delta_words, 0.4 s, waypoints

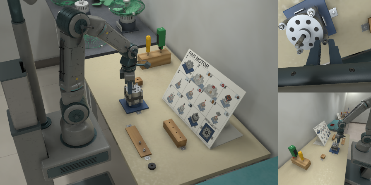R -54 987 1375, 0 100 1, 7 1 -100, 15. Base. Camera 1112, -1 59 81, 100 1 0

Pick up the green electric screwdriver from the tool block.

R up 4 tipaway 0 B500500500
